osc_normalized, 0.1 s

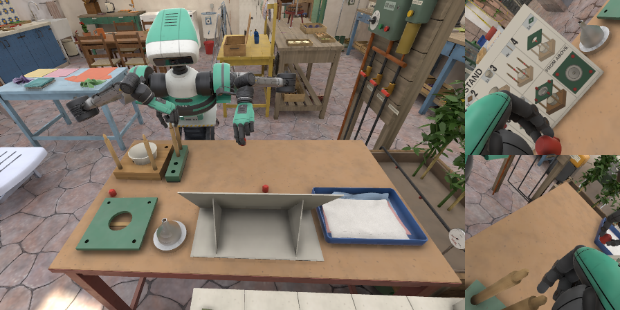R 364 -10 213, 0 -1 -100, -17 98 -1, 13, tips 15 27 124, 15 66 126, 7 43 74, -10 40 66, -21 39 60. L 467 293 200, 12 12 -99, -97 21 -10, 17, tips 15 -30 124, 23 -61 125, 6 -62 126, -10 -43 56, -22 -42 51. Base. Camera 1163 283 696, -77 -3 -63, -2 100 -3

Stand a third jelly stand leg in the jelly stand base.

[0.000, 0.000, 0.000, 0.000, 0.000, 0.000, 0.75, 0.000, 0.006, 0.000, -0.001, -0.004, 0.006, 0.000, 0.000, 0.000, 0.000, 0.000, 0.000, 0.000, 0.000, 0.000, 0.000, 0.000, 0.000, 0.000, 0.000, 0.000, 0.97, 0.000, 0.000, 0.000, 0.000, 0.000, 0.000, 0.000, 0.000, 0.000, 0.000, 0.000, 0.000, 0.000, 0.000, 0.000, 0.000, 0.000, 0.000]
